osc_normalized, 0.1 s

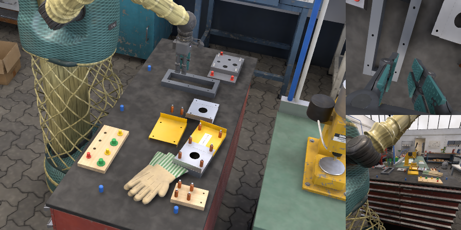R 596 -11 125, 1 0 -100, 21 -98 0, 30. Base. Camera 1363 -1543 1214, -36 69 -62, 86 50 7

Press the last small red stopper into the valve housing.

[-0.012, -0.150, -0.001, 0.000, 0.000, 0.000, 0.46, 0.000, 0.000, 0.000]
